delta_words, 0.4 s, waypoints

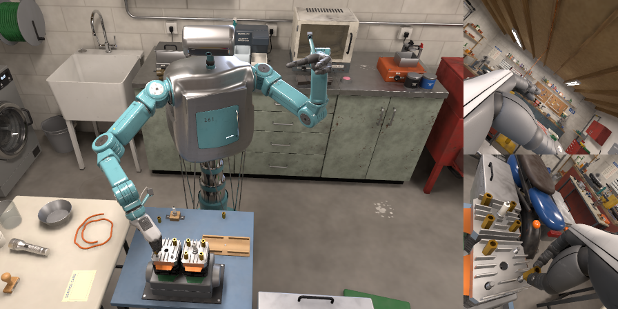R -261 1010 756, 0 100 0, 66 0 -75, 1, tips 15 36 124, 16 59 125, 7 45 63. L 222 463 1017, -80 -5 -60, -59 27 76, 96, tips 15 12 123, 21 -106 124, 4 -106 125. Base. Camera 2015, 0 62 78, 100 0 0

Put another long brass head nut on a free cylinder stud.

R down 3 tipaway 0 close 1t502516494i502485494m500500500 L right 0 B500500500
